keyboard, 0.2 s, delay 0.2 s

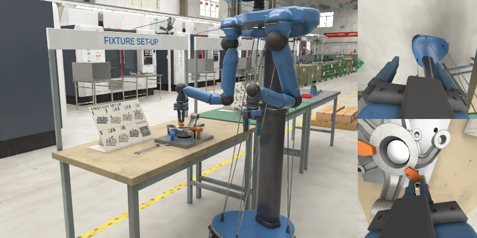R 13 461 2213, 0 100 0, -96 0 27, 16. L 391 419 1695, 0 100 0, -44 0 90, 94. Base. Camera 1432, 0 20 98, 100 1 0

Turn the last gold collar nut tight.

R> e25 x16
